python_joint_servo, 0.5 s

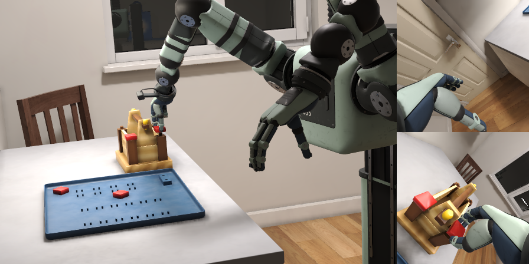R joints 131 6 -63 116 -9 -4 57, 296 -603 134, -1 -4 -100, -13 -99 4, 27, tips 13 19 104, 20 58 105, 5 58 105, -8 36 47. L joints 156 -13 -59 121 -56 -13 -14, 437 352 266, 0 0 -100, -100 0 0, 81, tips 13 10 103, 18 -89 104, 3 -89 105, -11 -90 102. Torso joints 683. Base. Camera 974 1257 554, -39 -90 -22, -91 41 -7
right.servo_j([2.279, 0.107, -1.091, 2.017, -0.161, -0.077, 0.992])
right.gripper.move(0.027)
right.move_thumb(0.013, 0.019, 0.104)
right.move_index(0.020, 0.058, 0.105)
right.move_middle(0.005, 0.058, 0.105)
right.move_ring(-0.008, 0.036, 0.047)
left.servo_j([2.715, -0.228, -1.029, 2.104, -0.976, -0.219, -0.236])
left.gripper.move(0.081)
left.move_thumb(0.013, 0.010, 0.103)
left.move_index(0.018, -0.089, 0.104)
left.move_middle(0.003, -0.089, 0.105)
left.move_ring(-0.011, -0.090, 0.102)
torso.move(0.683)
base.move(0.000, 0.000, 0.000)

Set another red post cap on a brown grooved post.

right.servo_j([2.259, 0.117, -1.080, 2.012, -0.153, -0.067, 0.998])
right.gripper.move(0.012)
right.move_thumb(0.015, 0.040, 0.099)
right.move_index(0.019, 0.048, 0.102)
right.move_middle(0.005, 0.048, 0.102)
right.move_ring(-0.008, 0.035, 0.047)
